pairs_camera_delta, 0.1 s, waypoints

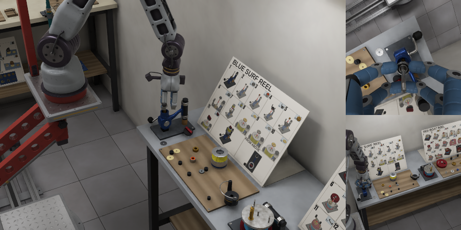R -19 -33 1775, -8 81 58, -5 -58 81, 15, tips 18 -16 131, 18 16 131, -18 6 131, -18 -6 131. Base. Camera 1105, 1 -82 -58

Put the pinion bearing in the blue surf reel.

position x=+0 y=+4 z=+3 grip=-14 thumb thumb_x=+0 thumb_y=+4 thumb_z=-2 index index_x=+0 index_y=-5 index_z=-2 middle middle_x=+0 middle_y=-4 middle_z=-2 ring ring_x=+0 ring_y=+4 ring_z=-2 | base forward=+0 left=+0 turn_left=+0.0
